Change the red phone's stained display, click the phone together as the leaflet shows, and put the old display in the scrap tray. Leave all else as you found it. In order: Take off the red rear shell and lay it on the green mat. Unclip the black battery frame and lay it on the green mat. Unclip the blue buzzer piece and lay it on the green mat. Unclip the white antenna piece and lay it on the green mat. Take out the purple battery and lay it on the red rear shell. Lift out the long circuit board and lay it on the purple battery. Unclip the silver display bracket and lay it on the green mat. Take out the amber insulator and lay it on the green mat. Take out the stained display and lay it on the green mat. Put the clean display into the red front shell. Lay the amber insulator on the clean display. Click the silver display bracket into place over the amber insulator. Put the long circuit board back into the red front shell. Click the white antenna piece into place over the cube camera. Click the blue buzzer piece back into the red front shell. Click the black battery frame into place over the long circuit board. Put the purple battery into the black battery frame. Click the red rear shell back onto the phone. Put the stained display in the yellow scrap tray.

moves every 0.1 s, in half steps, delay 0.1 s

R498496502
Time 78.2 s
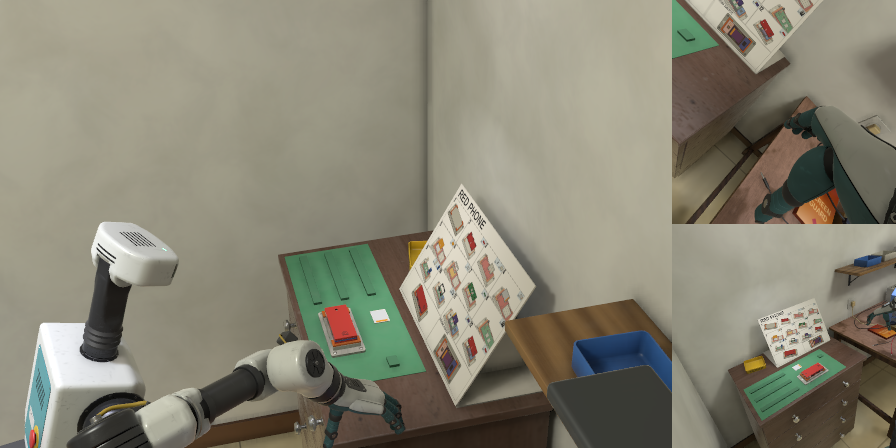C530 R505765525500600500591500541096t515488623i521606624m504606625r487607622l472604602e424705458

Rm500498500
Ri498500500m500481499r500489501l500498501
Ri496500500m500456485r500458494l502476507
Ri495500500m502445462r502437467l506446496
Rm502458456r503449447l507439468
Ri498500500m502482469r502476456l505461455
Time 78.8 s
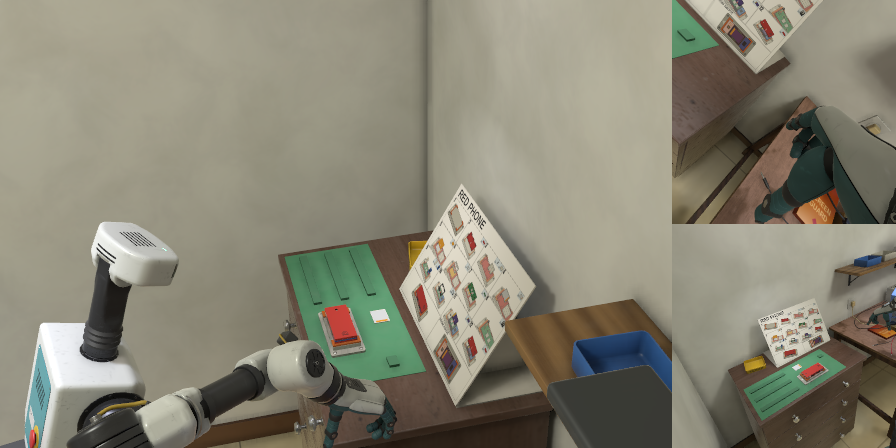C530 R505765525500600500591500541076t515488623i517605624m505553600r488551603l476563606e424705458

Rr501496479l501489465
Rm500499494l500501483
Rm500500495r500500498
R498494502r500501496l501500497
R496486501e503496496
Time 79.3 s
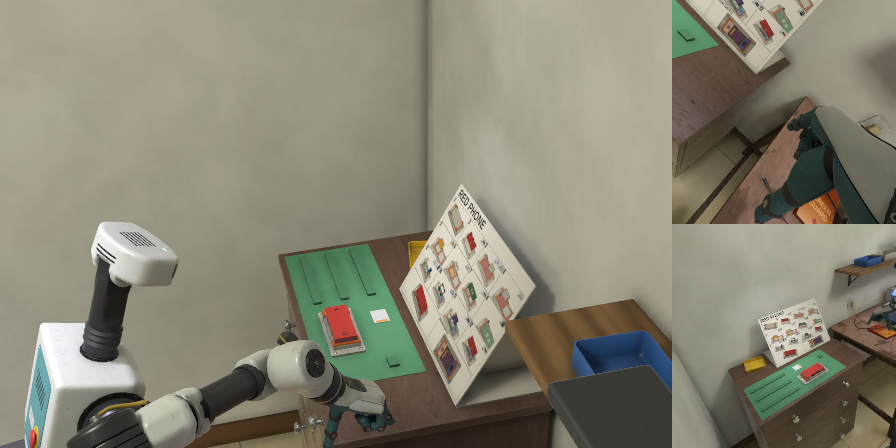C530 R505765525500600500591500541072t515488623i516605624m506543576r490539570l478539561e424705458

R496478501500500498500r500500498e501486496
R496470501r500500499e501474496
R496466501e502462500
R496458501e500450502
R496454501e499442506
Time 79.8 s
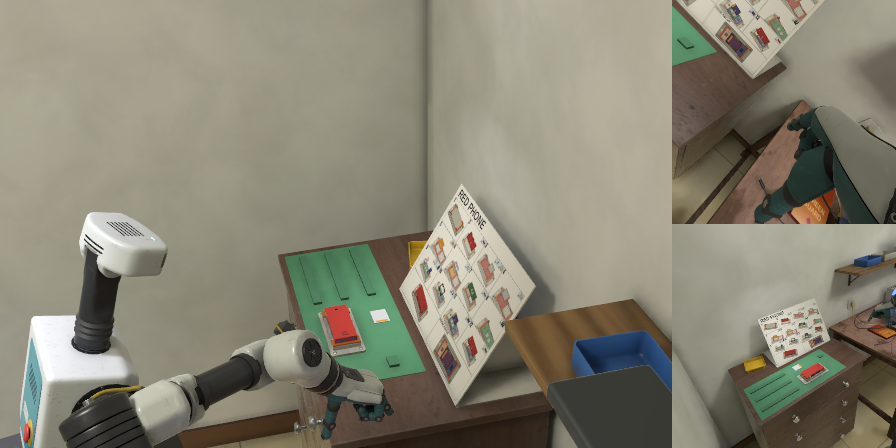C530 R504758525500600501591499541072t515488623i516605624m506544574r490540566l479539560e422698459

R498448502e496436512
R498442502e492430517
R498442502e492432517
R498450502e499440510
R500454502e501446506
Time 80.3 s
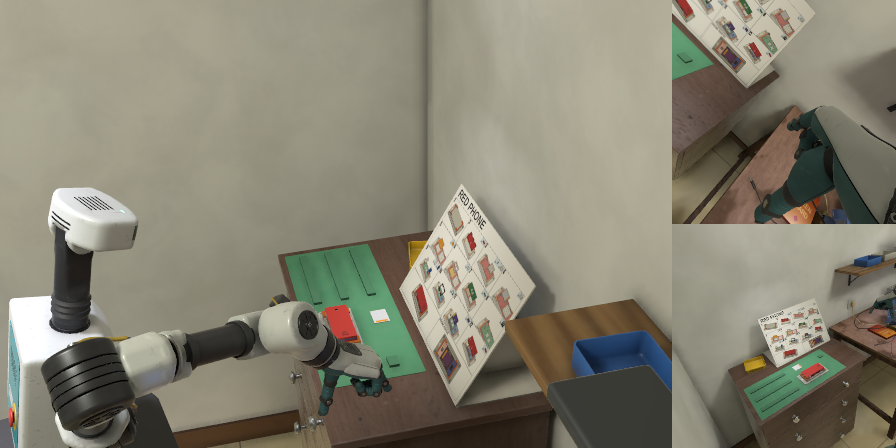C530 R504744524500600500591499541072t515488623i516605624m506544574r490540566l479539560e419679464

R500454502500500498500e501446506
R498454502e499448506
R498456502e499450504
R498454502e499450508
R497456504e499450508
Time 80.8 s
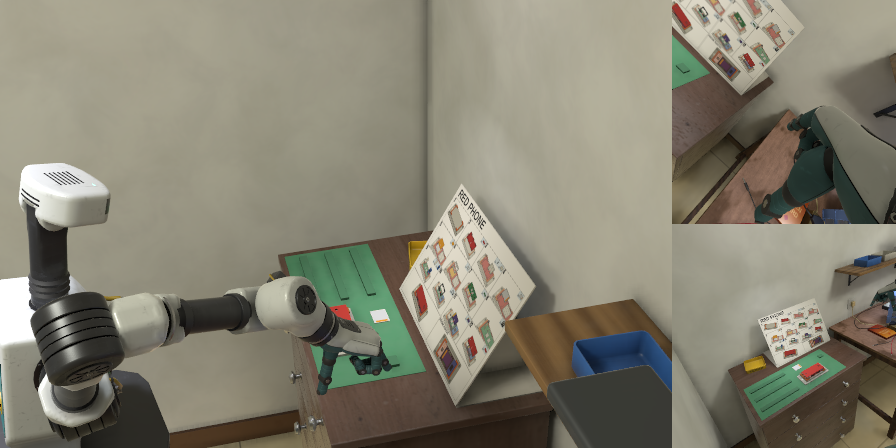C530 R504733524501600500591499541072t515488623i516605624m506544574r490540566l479539560e418664467

R497458504500500500500e501452506
R498458502e502454502
R498454500e499452506
R498454502e499452508
R497456504e501454506
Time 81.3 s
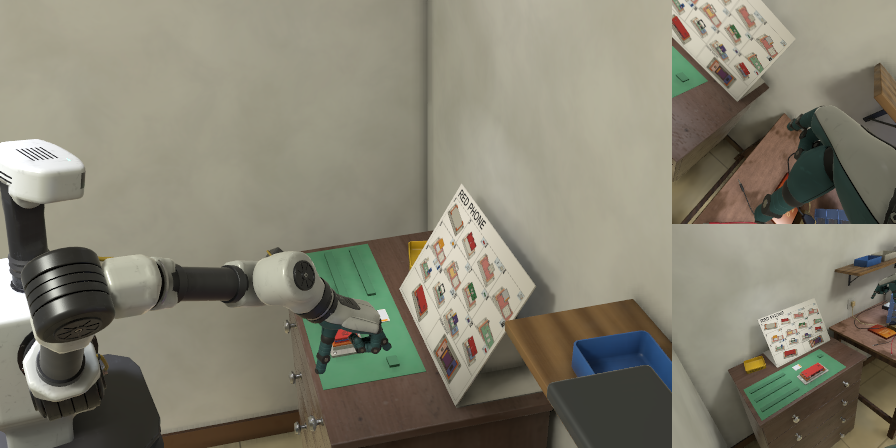C530 R504722524501600501591499541072t515488623i516605624m506544574r490540566l479539560e417649470

R498458502e501456504
R500458502e501456504
R498458502e502458502
R498456502e500458500
R496450501e496458497
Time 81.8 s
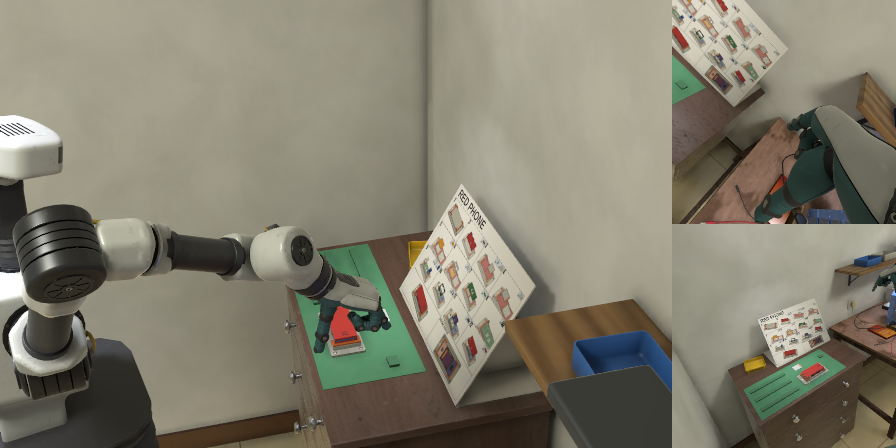C530 R504712524501600501591499541072t515488623i516605624m506544574r490540566l479539560e417636473

R494442501500500498500e493456491
R492436499e489456489
R492438499500500498500e490456487
R492438499500500498500e490456487
R492434501502500498500e488456486
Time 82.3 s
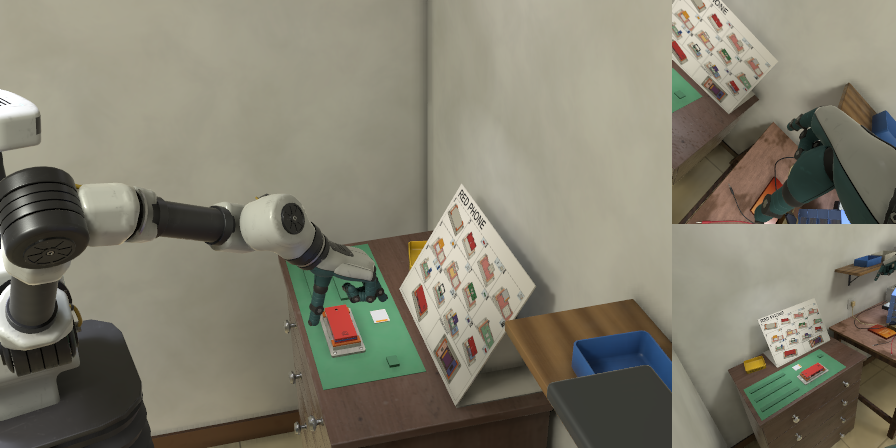C530 R503699524502600501591497541072t515488623i516605624m506544574r490540566l479539560e414623473

R492434501502500498500e488456486
R494436501500500498500e490456487
R494440501498500498500e493456489
R494442501e493458489
R496444501500500500500e495458489
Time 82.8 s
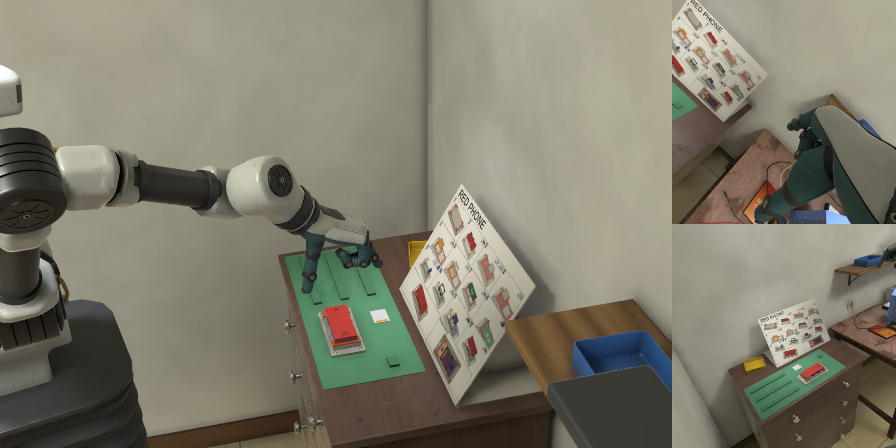C530 R501681523505600502591494541072t515488623i516605624m506544574r490540566l479539560e411610472

R498444502e497458490
R497446504500500500500e499460490
R497452504e501460492
R497458504500500500500e506464487
R497466504e506474483
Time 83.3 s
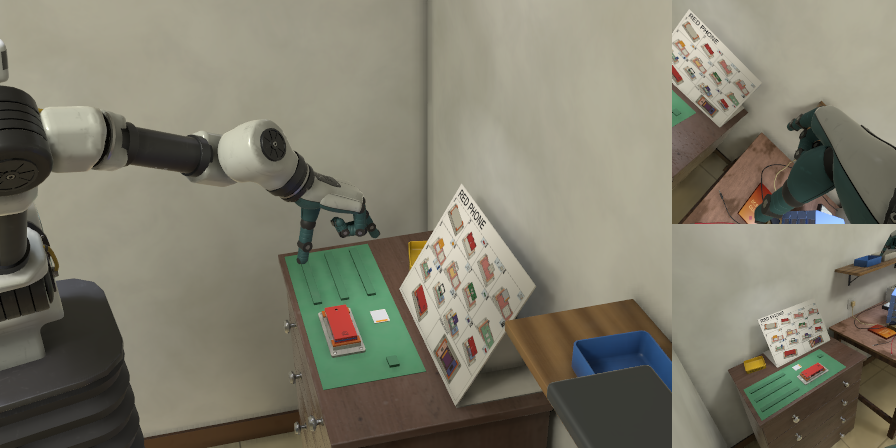C530 R501668523506600503591493541072t515488623i516605624m506544574r490540566l479539560e410597471

R498476502e506484487
R500484502e503492492
R500490502e501498494
hold
hold
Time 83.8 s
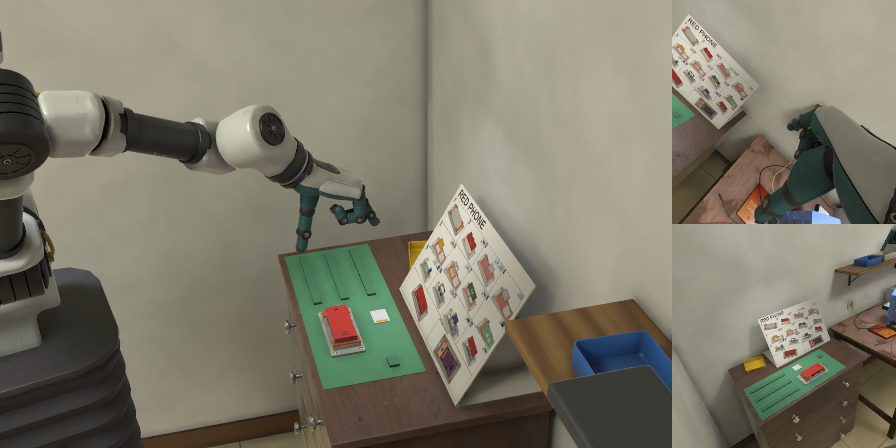C530 R501664523506600503591493541072t515488623i516605624m506544574r490540566l479539560e411592470

B500500502
B503502511
B507505526
B511508543
B513511555
B515512562
